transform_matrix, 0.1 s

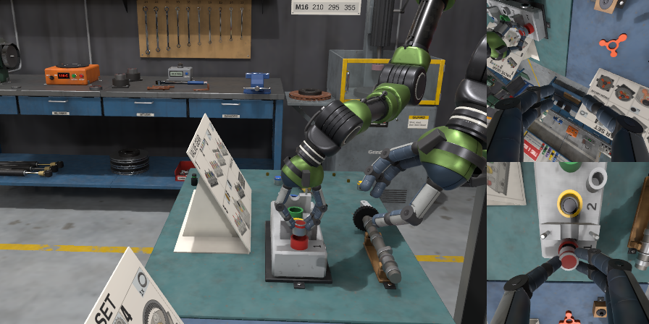R 486 253 136, 0 0 -100, -99 -12 0, 17, tips 0 -16 145, 12 18 146, -12 18 146. L 405 577 326, 61 -33 -72, -1 91 -42, 42, tips 0 30 145, 12 -29 147, -12 -29 147. Base. Camera 569 1191 585, 4 -95 -32, -100 -5 1
right matrix: 0.115 -0.993 0.003 0.486 -0.993 -0.115 -0.005 0.253 0.005 -0.003 -1.000 0.136; gripper: 0.017; thumb: 0.000 -0.016 0.145; index: 0.012 0.018 0.146; middle: -0.012 0.018 0.146
left matrix: -0.789 -0.009 0.615 0.405 -0.268 0.905 -0.330 0.577 -0.554 -0.425 -0.716 0.326; gripper: 0.042; thumb: 0.000 0.030 0.145; index: 0.012 -0.029 0.147; middle: -0.012 -0.029 0.147
base: 0.000 0.000 0.000

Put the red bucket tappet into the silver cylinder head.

right matrix: 0.114 -0.993 0.003 0.485 -0.993 -0.114 -0.005 0.252 0.005 -0.002 -1.000 0.129; gripper: 0.003; thumb: 0.000 -0.004 0.140; index: 0.012 0.008 0.142; middle: -0.012 0.007 0.142
left matrix: -0.789 -0.009 0.615 0.405 -0.268 0.906 -0.329 0.577 -0.554 -0.424 -0.717 0.326; thumb: 0.000 0.031 0.145
